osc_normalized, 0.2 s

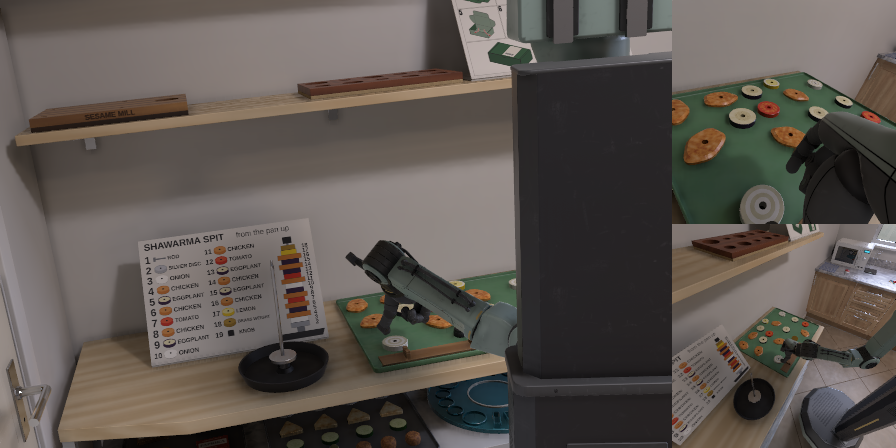R 449 311 943, 25 26 -93, 73 -68 0, 39, tips 20 16 140, 20 96 141, 8 52 89, -13 48 79. Base. Camera -1034 226 1617, 95 13 -28, 11 -99 -9

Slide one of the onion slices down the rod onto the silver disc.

[0.025, 0.019, -0.088, 0.000, 0.000, 0.000, 0.32, 0.000, 0.000, 0.000, 0.000, 0.000, 0.000, 0.000, 0.000, 0.000, 0.000, 0.000, 0.000, 0.000, 0.000, 0.000]
